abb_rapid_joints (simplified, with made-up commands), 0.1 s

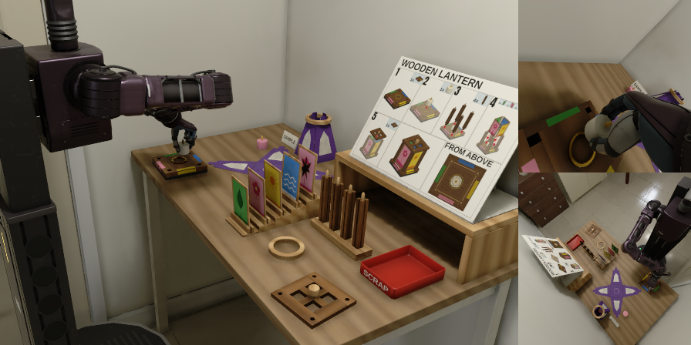R joints 83 -1 -111 103 -142 77 -76, 423 152 868, 2 1 -100, 97 26 2, 30, tips 14 16 104, 20 60 105, 5 59 105, -8 36 47, -18 35 43. Torso joints 670. Base. Camera -301 -1254 1512, 53 73 -42, 81 -59 1
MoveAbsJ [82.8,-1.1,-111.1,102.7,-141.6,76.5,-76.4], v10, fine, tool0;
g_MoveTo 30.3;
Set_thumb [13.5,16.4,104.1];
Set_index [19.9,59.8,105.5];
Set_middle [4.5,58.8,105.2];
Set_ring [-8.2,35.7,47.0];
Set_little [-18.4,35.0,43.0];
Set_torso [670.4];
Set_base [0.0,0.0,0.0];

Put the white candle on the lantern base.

MoveAbsJ [82.7,-1.5,-112.6,106.0,-141.7,78.9,-72.1], v150, fine, tool0;
g_MoveTo 15.7;
Set_thumb [15.6,39.2,97.5];
Set_index [18.1,47.1,102.4];
Set_middle [5.2,48.4,101.9];
Set_ring [-8.3,35.1,47.5];
Set_little [-18.2,35.2,43.1];
Set_base [-0.2,0.0,0.0];
